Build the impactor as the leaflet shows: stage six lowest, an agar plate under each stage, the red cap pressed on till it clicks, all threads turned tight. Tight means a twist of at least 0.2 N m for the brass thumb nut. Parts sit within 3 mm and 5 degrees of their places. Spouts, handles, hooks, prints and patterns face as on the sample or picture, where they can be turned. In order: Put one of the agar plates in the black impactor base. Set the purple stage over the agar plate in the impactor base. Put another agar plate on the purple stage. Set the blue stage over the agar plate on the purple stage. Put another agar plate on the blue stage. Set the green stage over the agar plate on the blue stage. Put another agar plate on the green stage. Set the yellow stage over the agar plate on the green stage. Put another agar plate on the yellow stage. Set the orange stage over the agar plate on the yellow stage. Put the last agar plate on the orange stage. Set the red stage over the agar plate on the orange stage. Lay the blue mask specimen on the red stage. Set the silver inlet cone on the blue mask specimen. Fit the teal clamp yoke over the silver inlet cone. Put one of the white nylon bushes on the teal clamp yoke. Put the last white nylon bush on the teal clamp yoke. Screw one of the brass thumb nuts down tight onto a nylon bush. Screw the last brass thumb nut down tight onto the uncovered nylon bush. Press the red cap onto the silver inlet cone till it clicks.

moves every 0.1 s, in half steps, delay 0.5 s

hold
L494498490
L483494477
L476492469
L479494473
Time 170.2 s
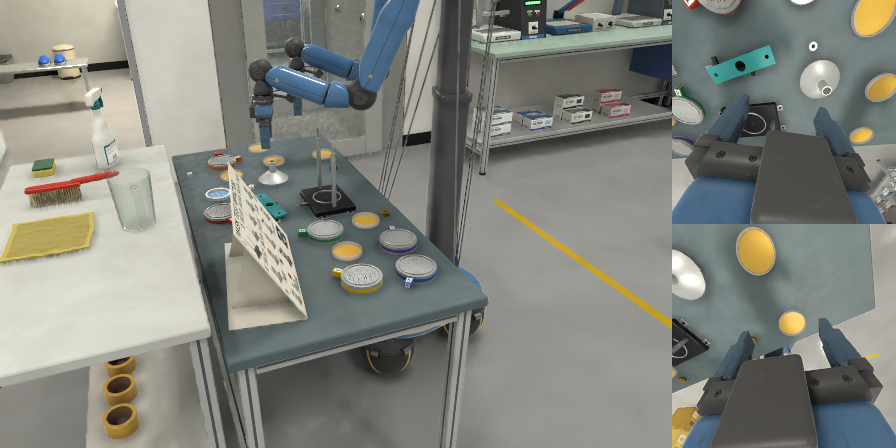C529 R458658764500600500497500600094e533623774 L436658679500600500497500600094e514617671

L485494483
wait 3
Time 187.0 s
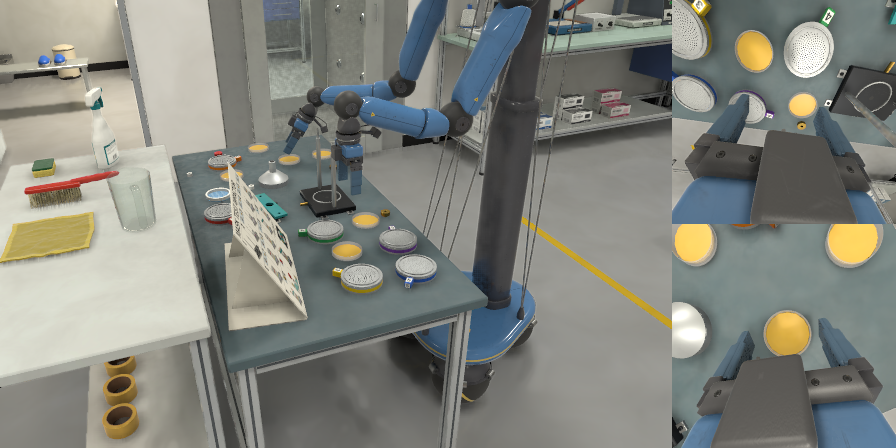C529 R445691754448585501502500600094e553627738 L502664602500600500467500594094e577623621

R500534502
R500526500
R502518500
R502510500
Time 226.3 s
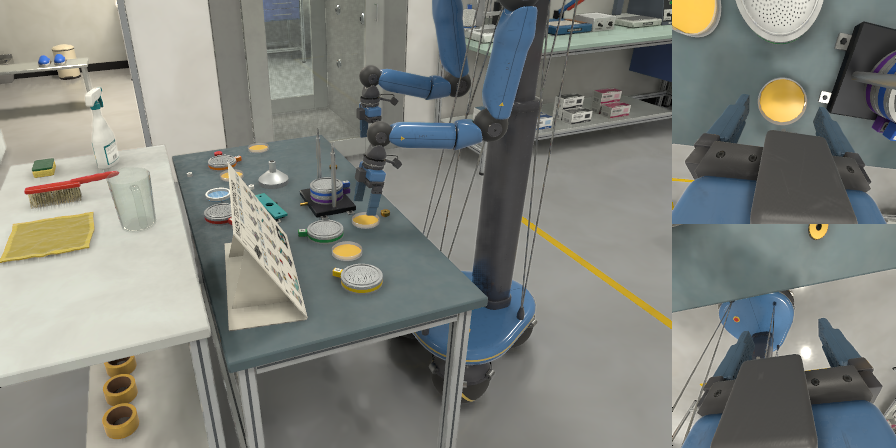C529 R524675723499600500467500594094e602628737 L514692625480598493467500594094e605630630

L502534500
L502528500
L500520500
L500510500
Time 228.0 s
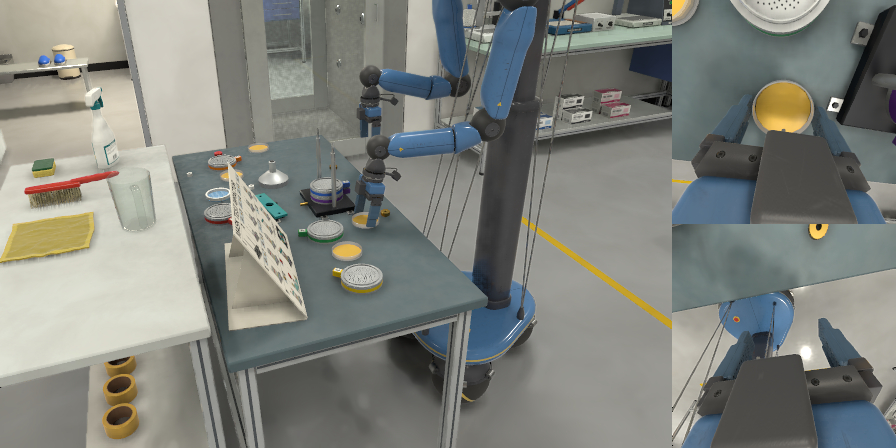C529 R524675723499600500467500594094e602628737 L514703625481598493466500594087e603630631

L500450506
L499436526
L498432548
L495436568
L494446582
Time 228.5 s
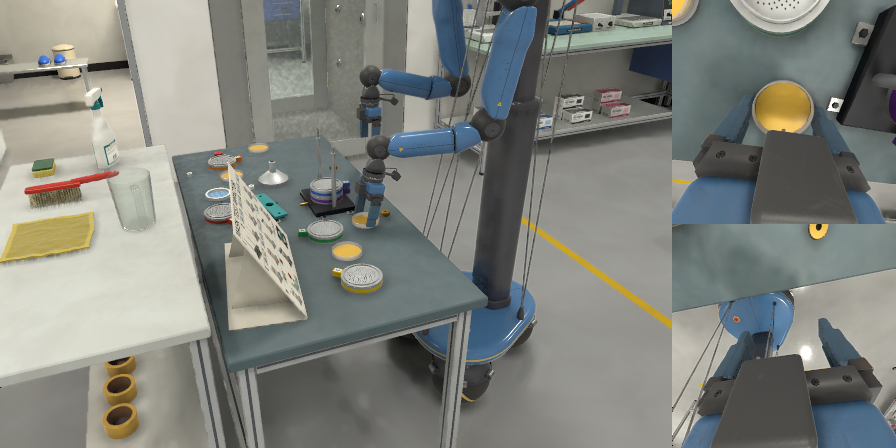C529 R524675723499600500467500594094e602628737 L514702625481598493466500594085e603630631

L493456590
L491464593
L485472593
L477478591
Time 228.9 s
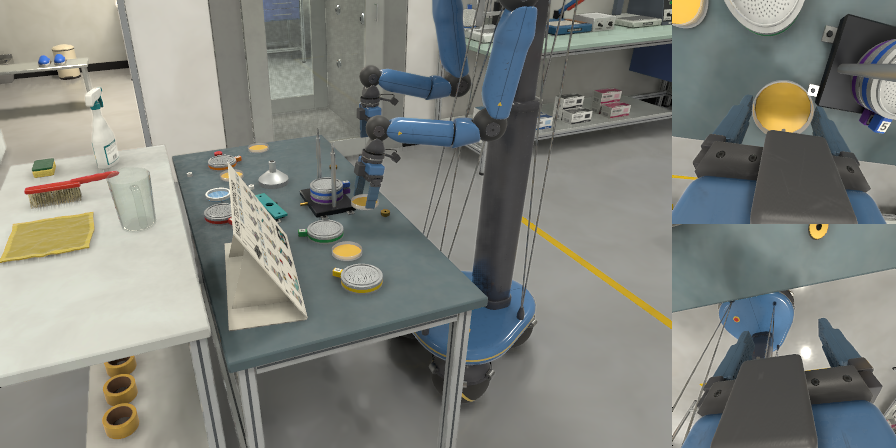C529 R524675723499600500467500594094e602628737 L513687635481598493466500594085e604630632

L460490578
L443502555
L433506519
L433504491
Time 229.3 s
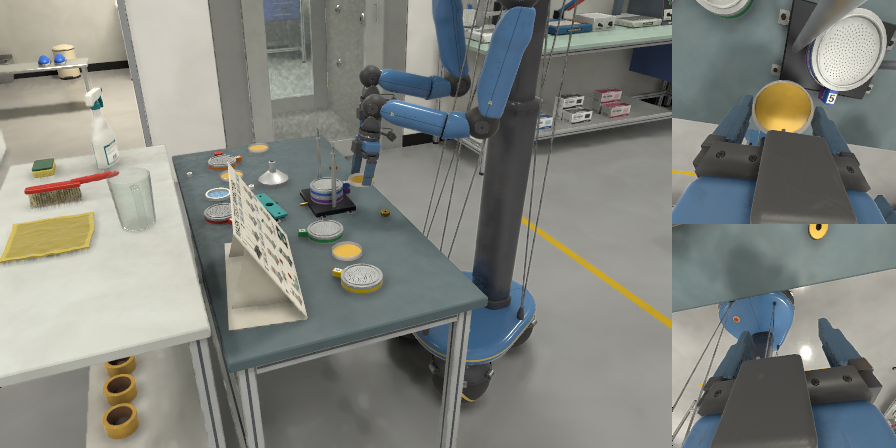C529 R524675723499600500467500594094e602628737 L511678655481598493466501594085e598629636

L435504477
L437504475
L449502481
L463502488
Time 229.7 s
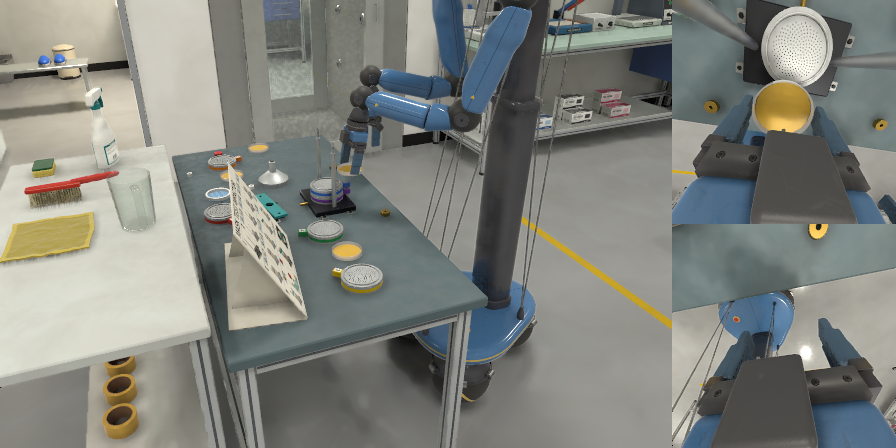C529 R524675723499600500467500594094e602628737 L500678667482598493466501594085e585625642

L480500493
L494498498
hold
hold
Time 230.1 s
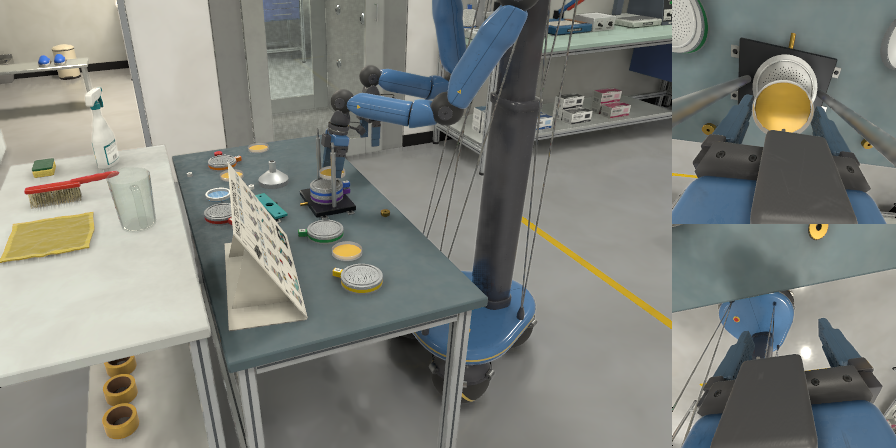C529 R524675723499600500467500594094e602628737 L487679663482598493466500594085e576621643

hold
hold
L500520500
L500536498500502500500
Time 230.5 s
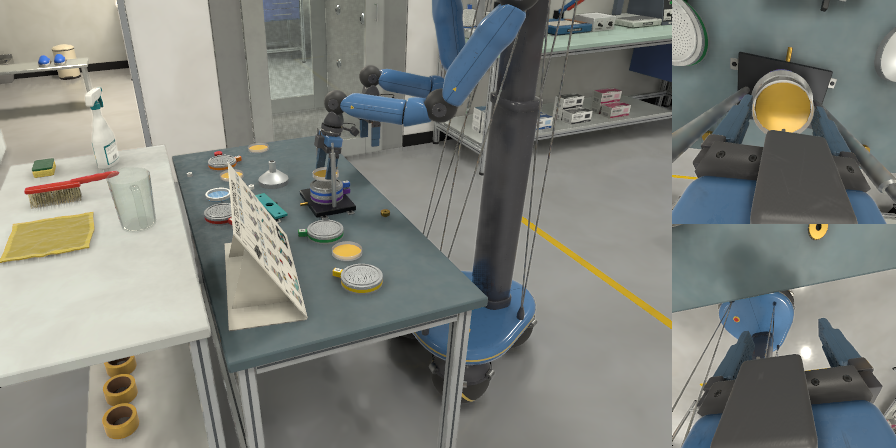C529 R524675723500600500467500594094e602628737 L483679661481598493466500594085e571619643

L500534498
L500522500
L502512500
hold
hold
